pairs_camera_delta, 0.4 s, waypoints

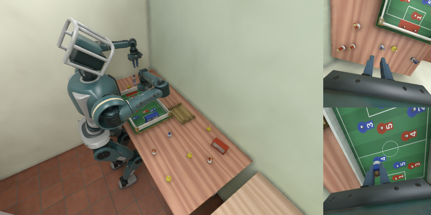R -135 -105 1241, -2 70 71, -87 34 -36, 14. L -238 -384 1375, 0 70 71, -81 42 -42, 19. Base. Camera 925, 1 -70 -72

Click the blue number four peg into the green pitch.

R: position x=-4 y=+16 z=+29 rotation rx=+0.4 ry=+0.0 rz=-0.4 grip=-14 | L: position x=-1 y=+0 z=+0 | base forward=+0 left=-1 turn_left=+0.0
